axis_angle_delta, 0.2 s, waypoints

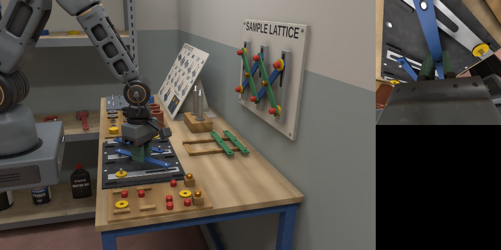R 405 -87 43, 0 0 -100, -74 -67 0, 20. Base. Camera 298 -921 440, 26 90 -34, 96 -28 0

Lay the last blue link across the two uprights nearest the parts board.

position: 0.0 0.0 -0.5; gripper: 0.0
base: 0.0 0.0 0.0
